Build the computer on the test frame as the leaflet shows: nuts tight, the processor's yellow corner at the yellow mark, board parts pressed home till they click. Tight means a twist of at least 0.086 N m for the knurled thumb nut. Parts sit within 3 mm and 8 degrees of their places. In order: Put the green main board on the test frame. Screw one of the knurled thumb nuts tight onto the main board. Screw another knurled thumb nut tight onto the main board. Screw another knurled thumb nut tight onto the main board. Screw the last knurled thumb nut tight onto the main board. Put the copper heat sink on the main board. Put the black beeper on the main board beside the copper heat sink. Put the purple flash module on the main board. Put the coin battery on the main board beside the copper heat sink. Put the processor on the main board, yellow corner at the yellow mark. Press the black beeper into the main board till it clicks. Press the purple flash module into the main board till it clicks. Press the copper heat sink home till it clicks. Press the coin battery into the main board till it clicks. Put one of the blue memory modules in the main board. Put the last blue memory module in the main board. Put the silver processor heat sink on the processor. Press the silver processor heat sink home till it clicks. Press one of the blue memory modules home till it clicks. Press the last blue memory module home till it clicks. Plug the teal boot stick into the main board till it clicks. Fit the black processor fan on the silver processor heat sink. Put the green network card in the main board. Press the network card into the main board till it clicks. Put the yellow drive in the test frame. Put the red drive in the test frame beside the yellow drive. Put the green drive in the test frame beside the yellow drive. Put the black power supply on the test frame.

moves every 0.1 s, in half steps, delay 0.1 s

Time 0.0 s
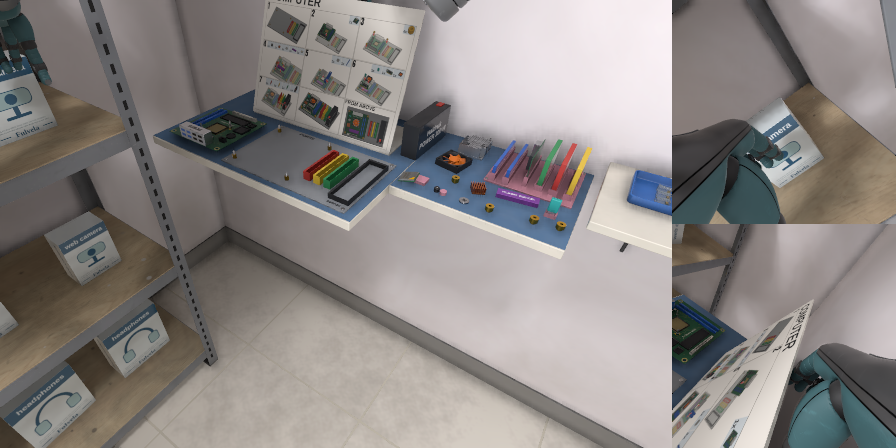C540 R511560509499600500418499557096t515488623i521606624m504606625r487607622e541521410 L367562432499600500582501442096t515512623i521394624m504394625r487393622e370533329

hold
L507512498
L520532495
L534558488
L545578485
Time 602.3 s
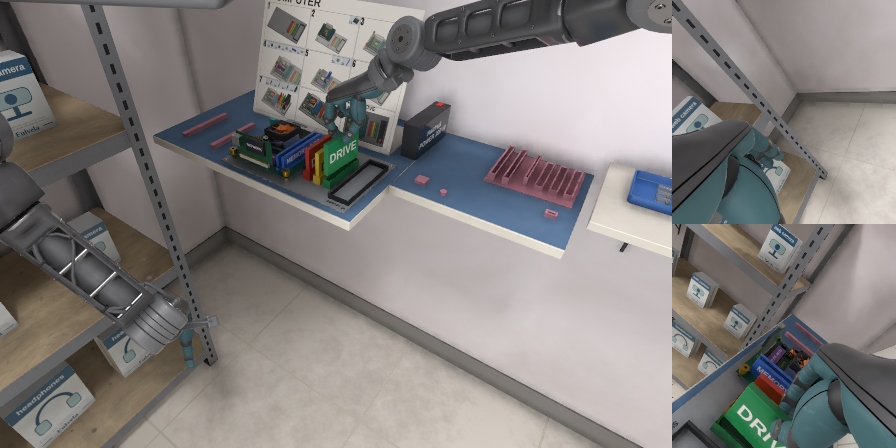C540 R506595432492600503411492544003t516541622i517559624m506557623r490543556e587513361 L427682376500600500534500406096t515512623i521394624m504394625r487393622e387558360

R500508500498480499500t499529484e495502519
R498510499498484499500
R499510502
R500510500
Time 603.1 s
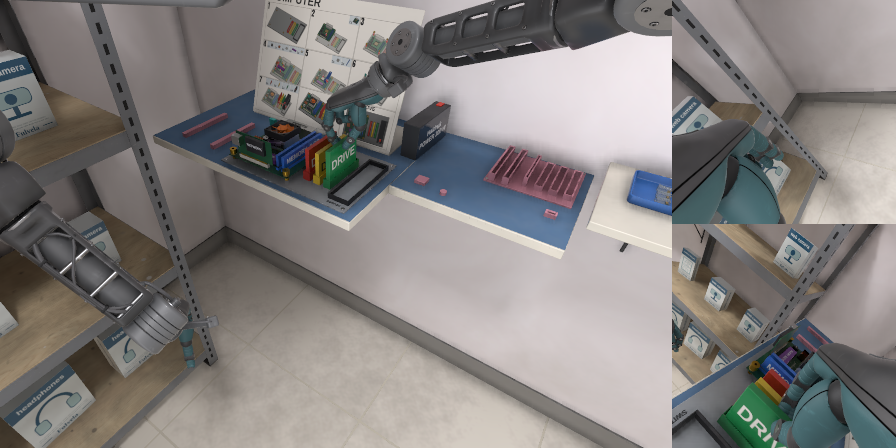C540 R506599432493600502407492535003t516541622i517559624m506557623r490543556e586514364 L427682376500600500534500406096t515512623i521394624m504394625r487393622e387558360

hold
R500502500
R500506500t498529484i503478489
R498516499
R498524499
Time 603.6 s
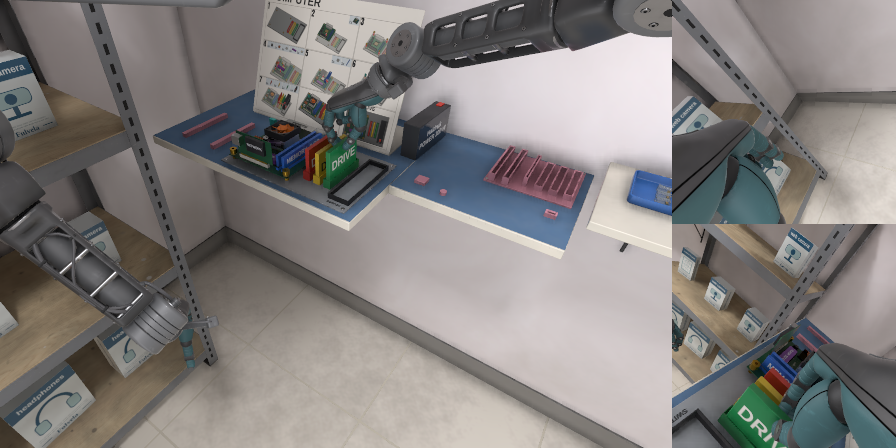C540 R507600432493600502407492535003t515541622i519560624m505557623r490543556e585515364 L427682376500600500534500406096t515512623i521394624m504394625r487393622e387558360

R498518499t497528484i501479490
hold
R501514498499498498500t504532482i498482493m500488493
Rm500491495
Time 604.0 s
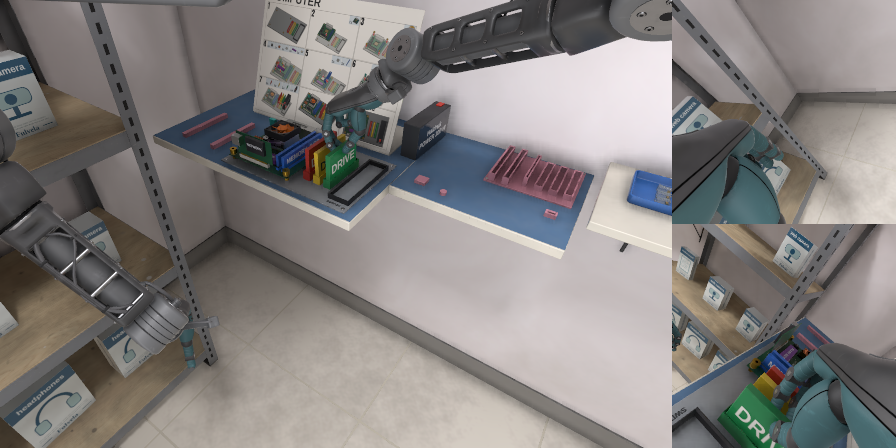C540 R506601433492600503407491536004t517537623i530558624m506554622r490543556e585515364 L427682376500600500534500406096t515512623i521394624m504394625r487393622e387558360

hold
R499516498
R496520499i495481491
Ri496482492m499489494
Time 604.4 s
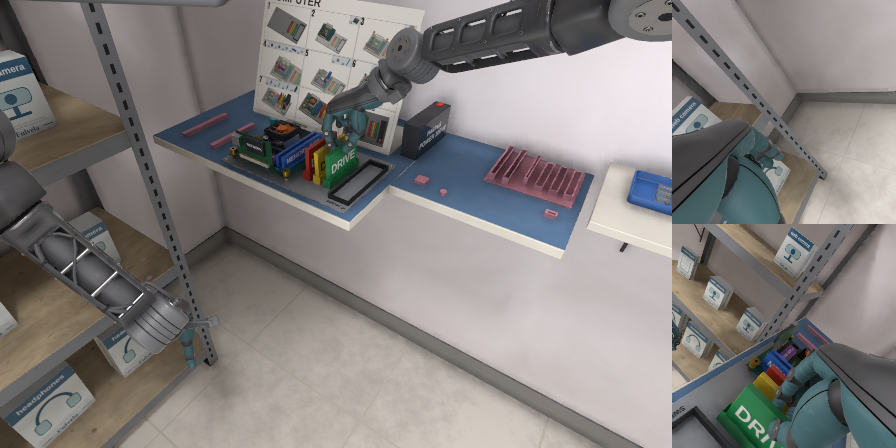C540 R506601433492600503407491535003t518539622i525559625m506555622r490543556e585516364 L427682376500600500534500406096t515512623i521394624m504394625r487393622e387558360

hold
hold
R499510496t500518493i498491497m499495498
R497502495t499500500i499500500m500501500
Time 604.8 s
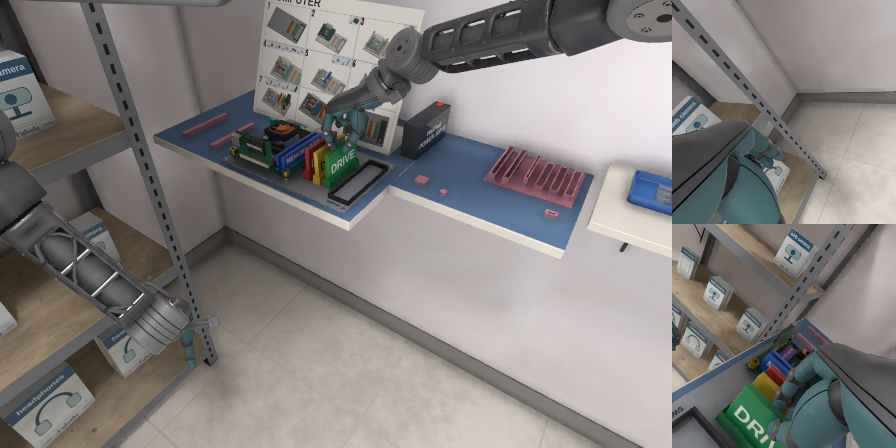C540 R506601433492600503407491535003t519539623i524559625m506555622r490543556e585516364 L427682376500600500534500406096t515512623i521394624m504394625r487393622e387558360

R497500497t500498500i499502500m500502500
R499500498
R500490500
R500480500
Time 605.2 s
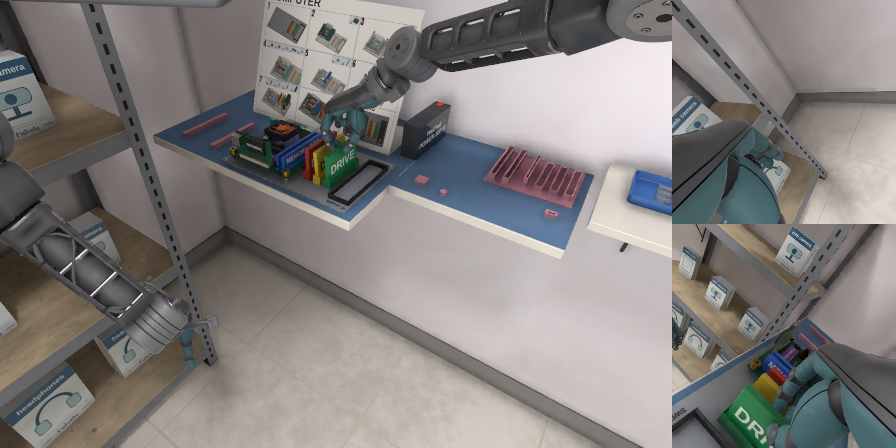C540 R506600433493600502407492535008t519536623i523561625m506557622r490543556e585515365 L427682376500600500534500406096t515512623i521394624m504394625r487393622e387558360

R500468500t499501500
R500466500t499498500i500499500m500500501r500499502
R501478502t498497501m500502502r500499505
R500492500t498496501i500500501m500503502r500499505
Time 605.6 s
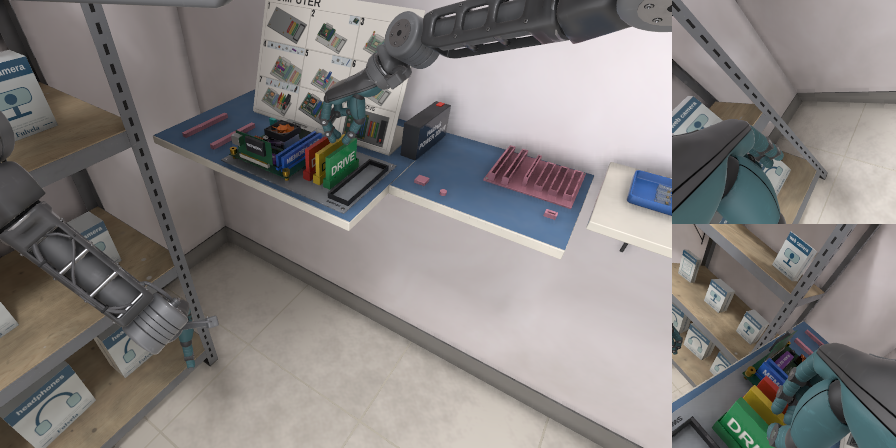C540 R506594433493600502407493535009t518535623i523561625m506558623r490542558e587513364 L427682376500600500534500406096t515512623i521394624m504394625r487393622e387558360

Rt498497501m500504502r500499505
Rr500499505
Rt499499501r500499504
Rr500499503
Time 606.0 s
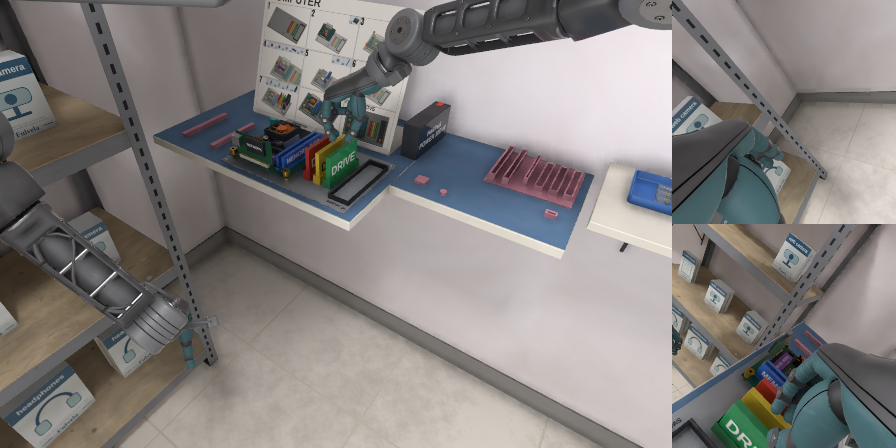C540 R506594433493600502407493535014t516532624i523561626m506561625r490541565e587513364 L427682376500600500534500406096t515512623i521394624m504394625r487393622e387558360

Ri500501500
hold
hold
hold
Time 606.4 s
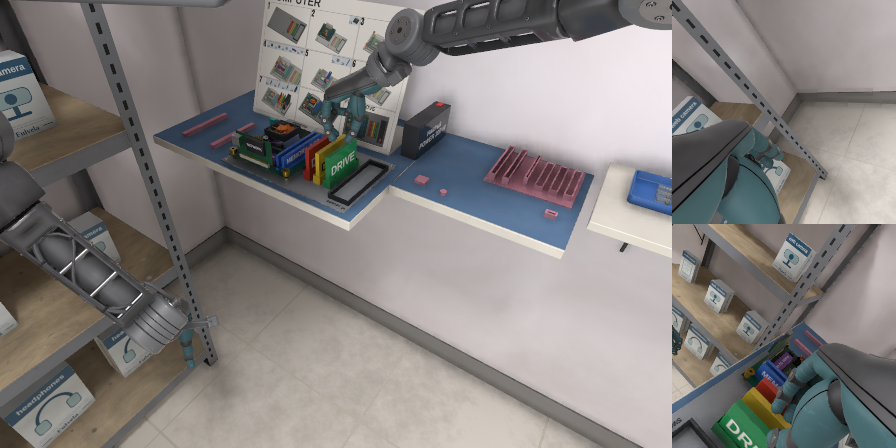C540 R506594433493600502407493535015t515532625i523562626m506561625r490540566e587513364 L427682376500600500534500406096t515512623i521394624m504394625r487393622e387558360

hold
hold
R507492504500502500500t500488500i500511500m500512501
R518480511t500483500i500517500m500518501
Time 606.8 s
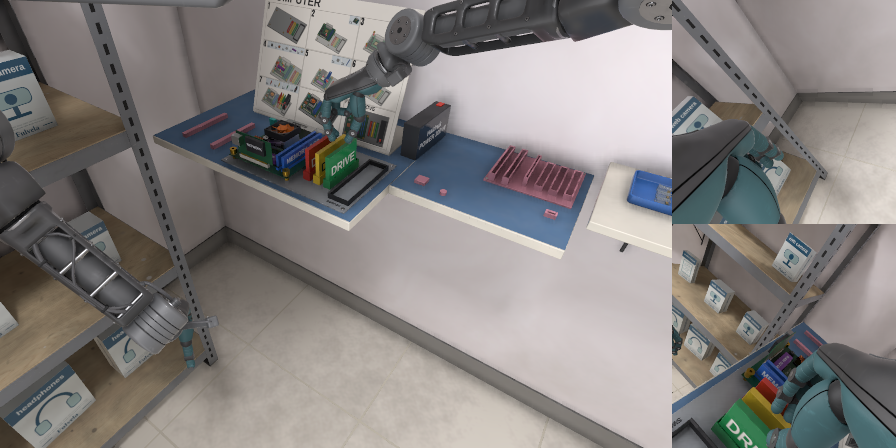C540 R506594433493600502407493535019t515530625i523564626m506564625r490540566e587512364 L427682376500600500534500406096t515512623i521394624m504394625r487393622e387558360

R534462519501504498500m500515500
R547448527499508496500
R559432534497510495500
R568424539497510495500
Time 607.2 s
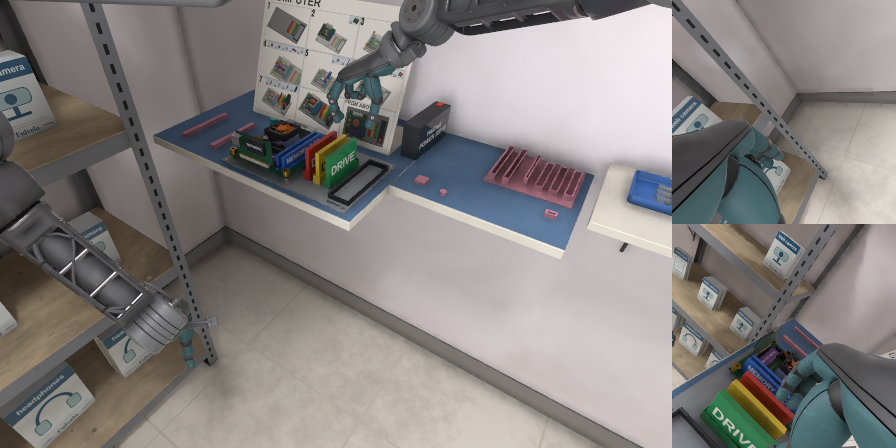C540 R515584438495600502408495540048t515515625i523579626m506578625r490540566e590506362 L427682376500600500534500406096t515512623i521394624m504394625r487393622e387558360

R572420540497510495500
R572420540498510493500
R570420541498510493500
R570420541497510495500
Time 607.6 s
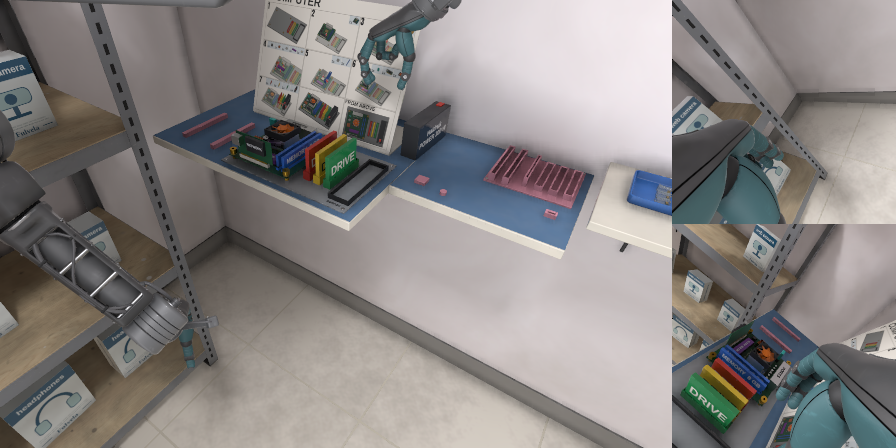C540 R530567446500600500411500546049t515515625i523579626m506579625r490540566e593497360 L427682376500600500534500406096t515512623i521394624m504394625r487393622e387558360

R572420542497512495500
R572422540497512495500
R570428539497510495500
R570438539497510495500
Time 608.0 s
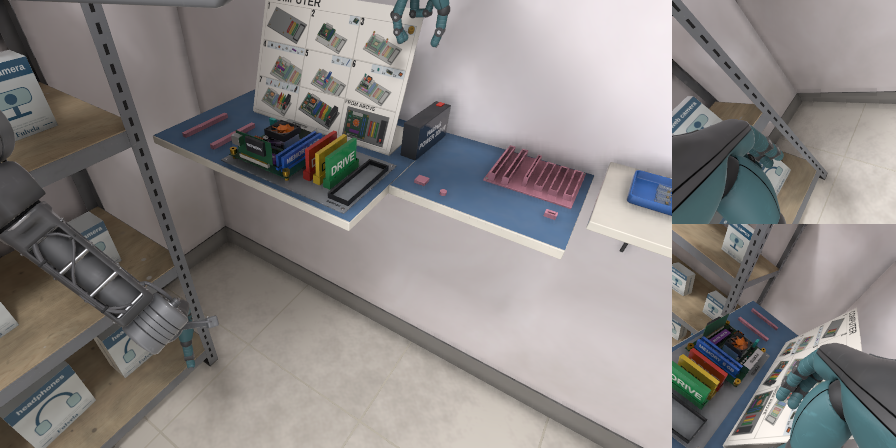C540 R545551454503600498415503553049t515515625i523579626m506579625r490540566e594492361 L427682376500600500534500406096t515512623i521394624m504394625r487393622e387558360

R570456541495510495500
R570476539495510495500
R563498537497510495500
R554518531497508495500e496504524
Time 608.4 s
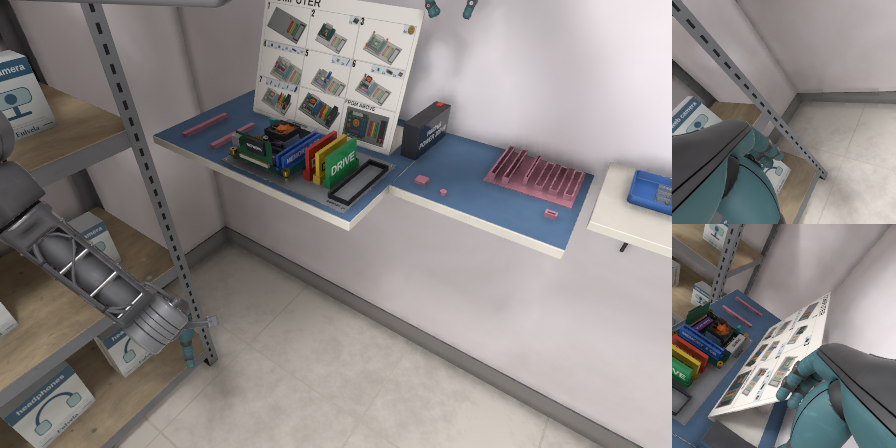C540 R560545462506600495420508559049t515515625i523579626m506579625r490540566e593493365 L427682376500600500534500406096t515512623i521394624m504394625r487393622e387558360

R538542522499506496500e495508517
R525560515
R511578505501502498500
R502588501
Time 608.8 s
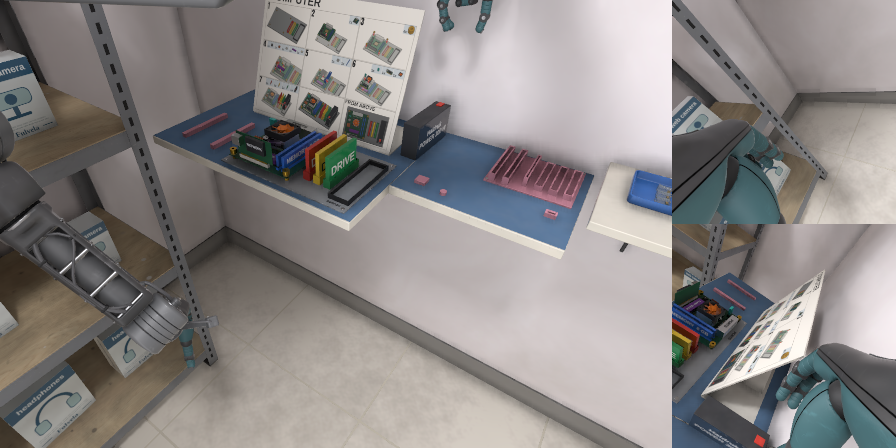C540 R566556466507600494421509561049t515515625i523579626m506579625r490540566e592496368 L427682376500600500534500406096t515512623i521394624m504394625r487393622e387558360

R500590500
R500592500
R500592500
R499590498
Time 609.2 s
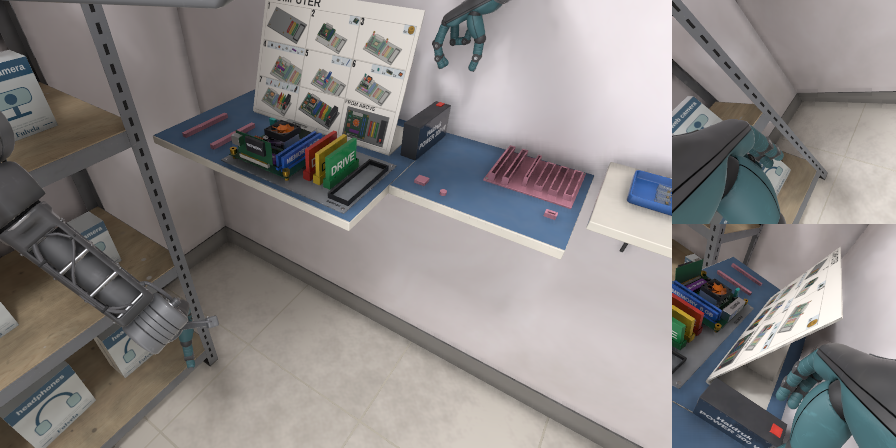C540 R566575466508600494422510561049t515515625i523579626m506579625r490540566e589503370 L427682376500600500534500406096t515512623i521394624m504394625r487393622e387558360

R499580498
R498570499
R492550506
R484530512
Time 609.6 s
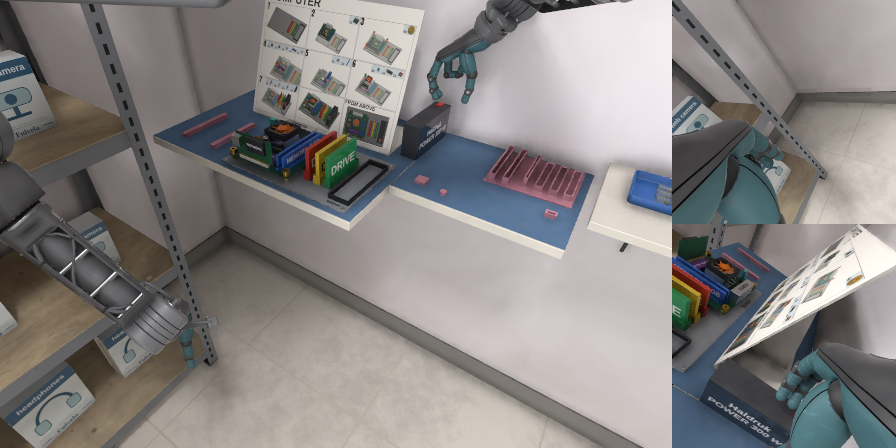C540 R565590466507600494422509561049t515515625i523579626m506579625r490540566e586510373 L427682376500600500534500406096t515512623i521394624m504394625r487393622e387558360

R476512519
R469504523e490508524
R469500523e492502523
R475500518
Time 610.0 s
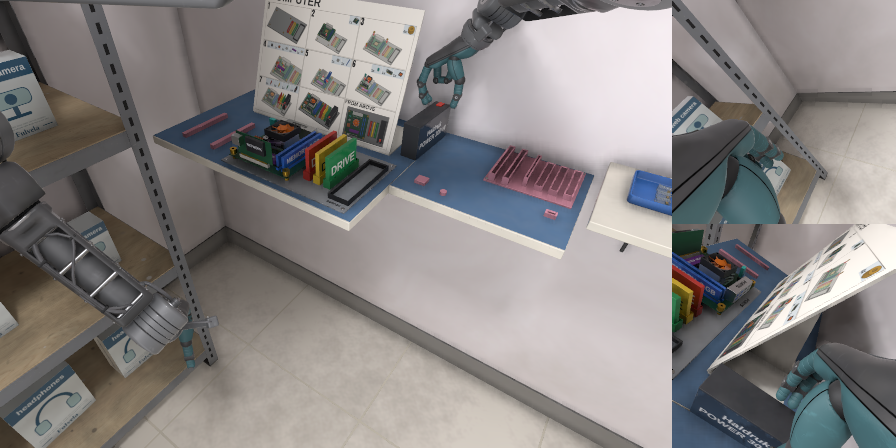C540 R559592470508600494422509561049t515515625i523579626m506579625r490540566e584512377 L427682376500600500534500406096t515512623i521394624m504394625r487393622e387558360

R485500509
hold
hold
hold
R502510501
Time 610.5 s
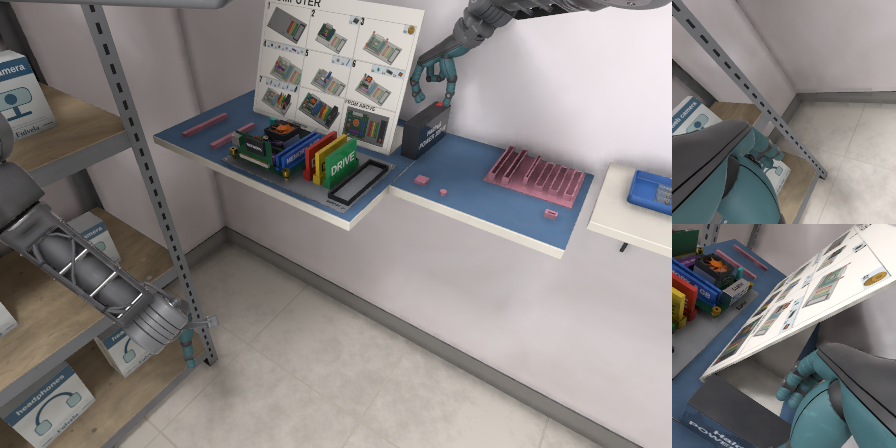C540 R558592471508600494422510561049t515515625i523579626m506579625r490540566e583512378 L427682376500600500534500406096t515512623i521394624m504394625r487393622e387558360

R502522499498500499500
R501528498
R501528498
R500528500
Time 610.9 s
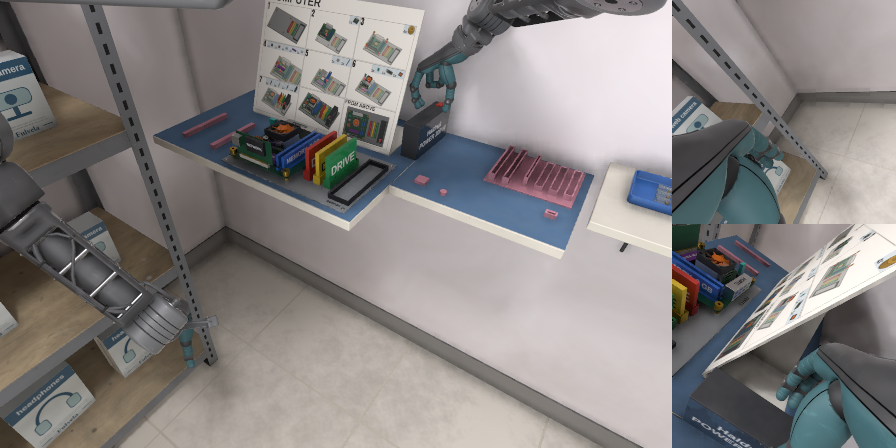C540 R558597471508599493422510561049t515515625i523579626m506579625r490540566e582514379 L427682376500600500534500406096t515512623i521394624m504394625r487393622e387558360

R498524499
R500514500
hold
hold
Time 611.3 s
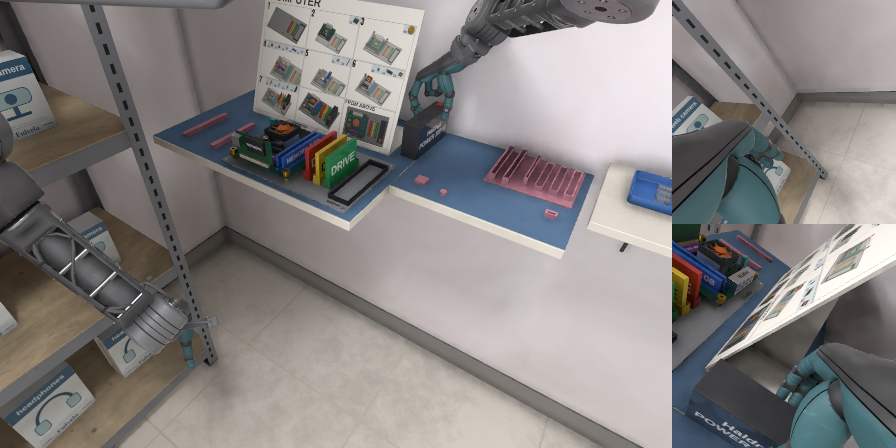C540 R558600471508599494422510561049t515515625i523579626m506579625r490540566e581516380 L427682376500600500534500406096t515512623i521394624m504394625r487393622e387558360

Rt500506500i500495500m500495500
hold
R500500500i500494500m500495500
Rt499505500i500494500m500495500
Ri500499500m499500500
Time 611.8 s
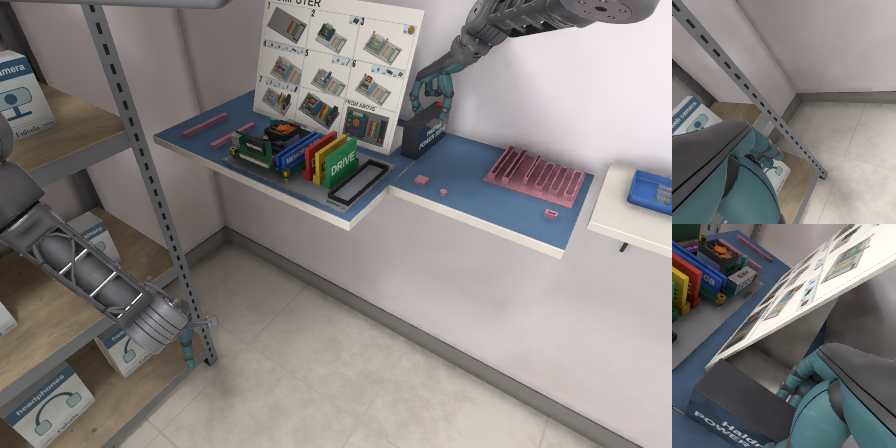C540 R558600471508599494422510561039t515520625i524574626m506574625r490540566e581516380 L427682376500600500534500406096t515512623i521394624m504394625r487393622e387558360

Rt501517496i499491498m500492498r500500499
Rt503535488i498482495m499484494r500500497
Rt506547477i497474491m499476489
Rt505546478m499476490r500500497
Rt506547477i498473491m499475490r500500497
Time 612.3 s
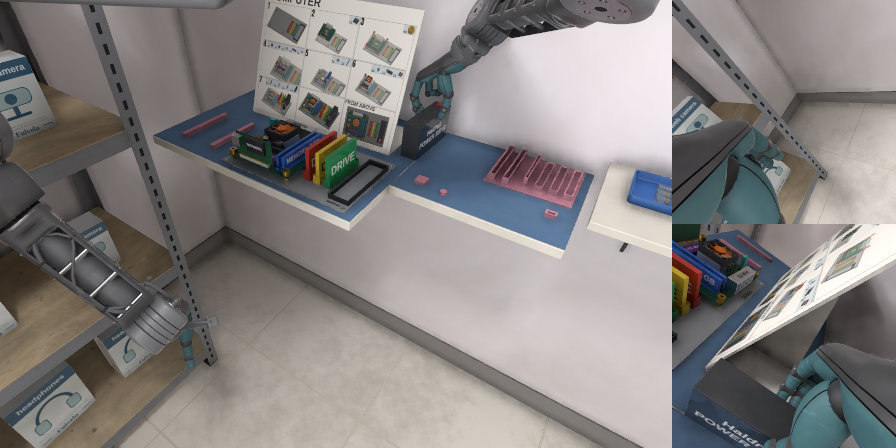C540 R558600471508599494422510561034t515523624i523573625m506573625r490540563e581516380 L427682376500600500534500406096t515512623i521394624m504394625r487393622e387558360

R499498502
R498488501r500500497
R498478501
R499466502r500501497
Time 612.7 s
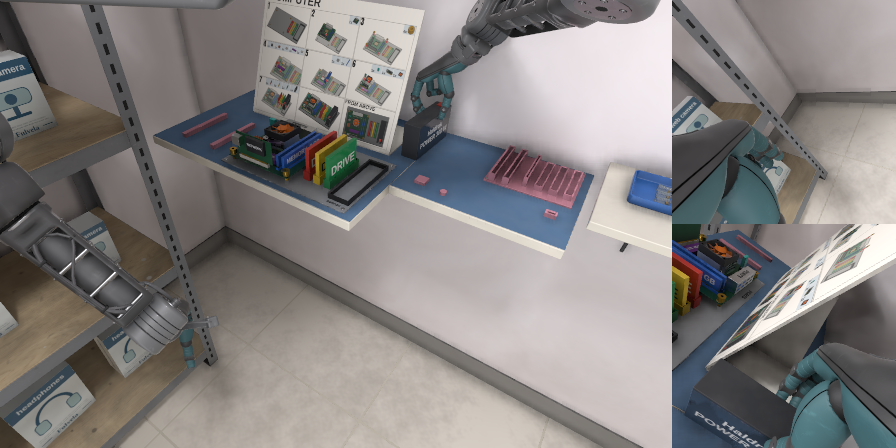C540 R558599471508599493422510561034t515523624i524572625m505572625r490540560e581515379 L427682376500600500534500406096t515512623i521394624m504394625r487393622e387558360

R503462505
R503466505
Rr500501498
hold
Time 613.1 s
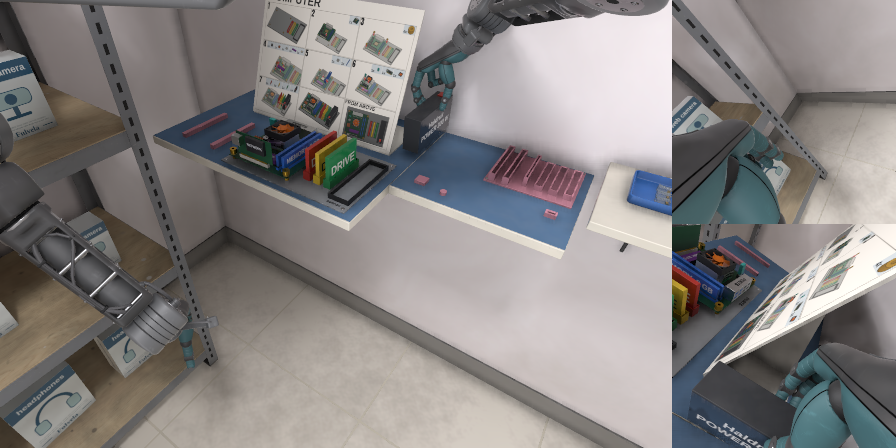C540 R558593471508599494422510561034t515523624i524572625m505572625r490541557e583513378 L427682376500600500534500406096t515512623i521394624m504394625r487393622e387558360

hold
R507492489
R514490477
R519490468499496502500
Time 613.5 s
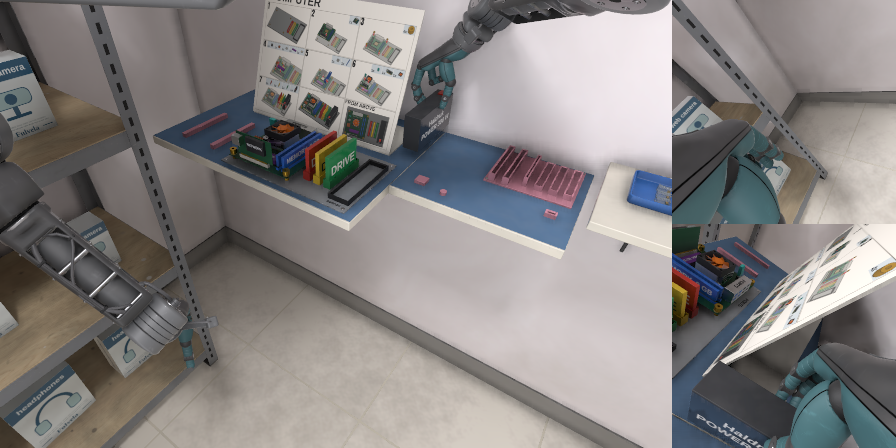C540 R558593470508599494422510561034t515523624i524572625m505572625r490542556e584512376 L427682376500600500534500406096t515512623i521394624m504394625r487393622e387558360

R514490469499492502500
R508490469498484501500
R507490467498474501500
R501490465498462501500
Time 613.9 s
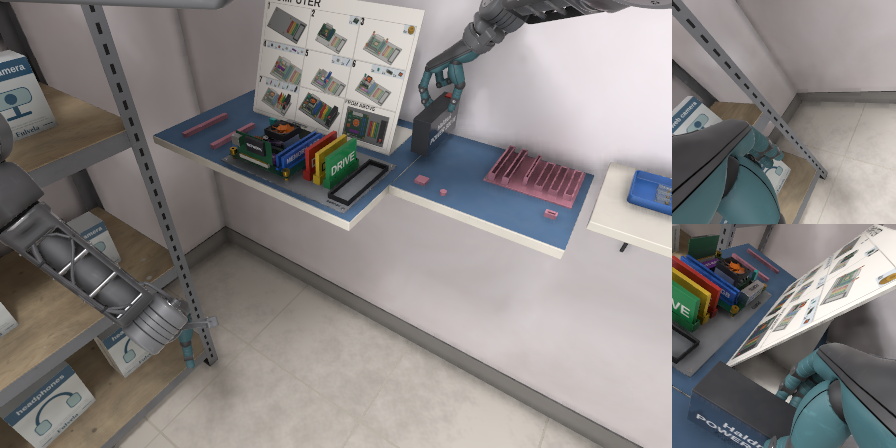C540 R561592463508599494417510554034t515523624i524572625m505572625r490542556e586510372 L427682376500600500534500406096t515512623i521394624m504394625r487393622e387558360

R496492462498450501500
R487492462498436501500
R482492460498428501500e495500519
R476492458498426501500e494500521
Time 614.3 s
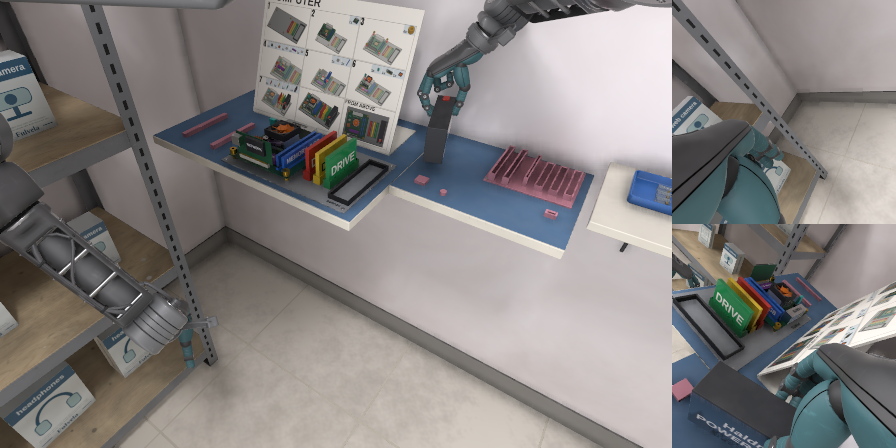C540 R560591455509600496402510518034t515523624i524572625m505572625r490542556e586510373 L427682376500600500534500406096t515512623i521394624m504394625r487393622e387558360

R472492457496424501500e492502521
R468494458496424501500e491506520
R463494459496424499500e490504522
R459496460496424499500e490504522
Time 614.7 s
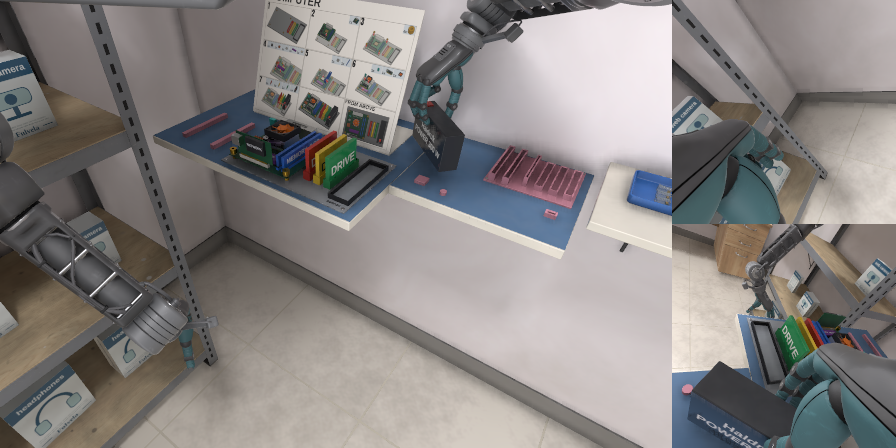C540 R553591446510600500407509465034t515523624i524572625m505572625r490542556e584511377 L427682376500600500534500406096t515512623i521394624m504394625r487393622e387558360

R456496462496424499500
R455496465498424499500
R452496469498424499500
R452496471499426498500
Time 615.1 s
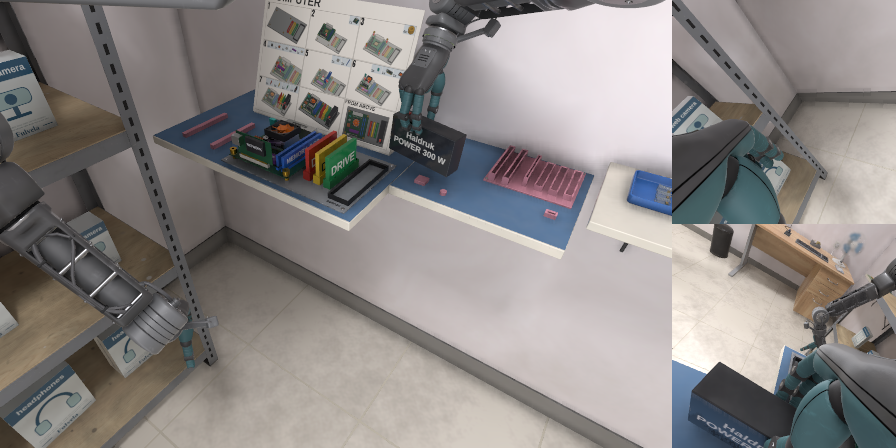C540 R544591438509600504440509421034t515523624i524572625m505572625r490542556e582513381 L427682376500600500534500406096t515512623i521394624m504394625r487393622e387558360

R451496473499426498500
R451498475499426498500
R450498477499424498500
R450498479499424498500e479506532
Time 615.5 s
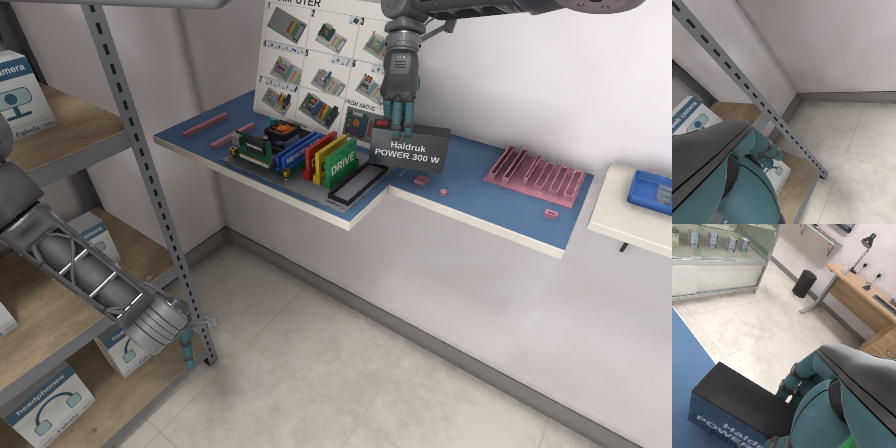C540 R534591433507599508490509401034t515523624i524572625m505572625r490542556e578515387 L427682376500600500534500406096t515512623i521394624m504394625r487393622e387558360

R452500479500426500500e479502534
R451500481500426500500t505547477i496472491r500501500e481488541
R454500480500426500500e480472553
R457498482501430498500e479464556
